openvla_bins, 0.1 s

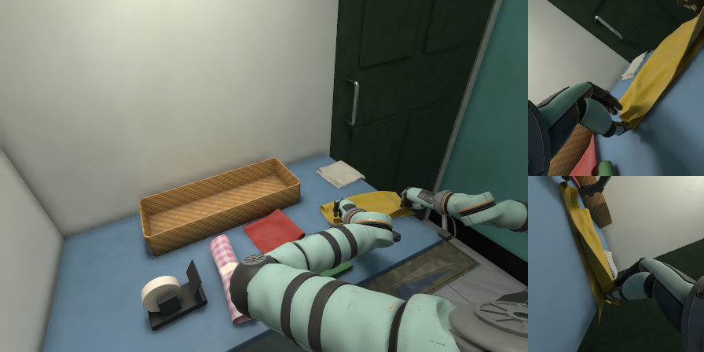R 420 86 827, 2 38 93, -68 -67 29, 0, tips 13 35 106, 18 41 105, 4 39 106. L 216 124 782, -9 53 85, 9 85 -52, 23, tips 12 -22 105, 18 -57 105, 4 -57 105. Base. Camera 1370, -8 -83 -56

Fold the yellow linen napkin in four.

128 128 128 128 128 128 0 128 128 128 128 128 128 128 128 128 127 128 124 128 128 128 73 128 128 128 128 128 128 128 128 128 128 128 128
